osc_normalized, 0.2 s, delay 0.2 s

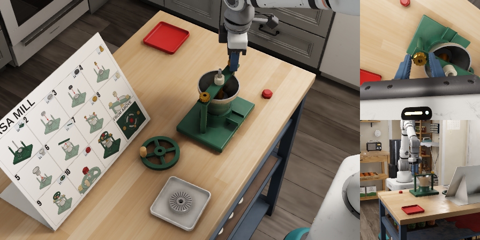R 532 -88 176, 1 0 -100, -50 87 0, 35. Base. Camera 142 834 1116, 33 -55 -77, -86 -52 0

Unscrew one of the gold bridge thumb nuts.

[0.000, 0.000, 0.000, -0.005, -0.002, -0.654, 0.37, 0.000, 0.000, 0.000]
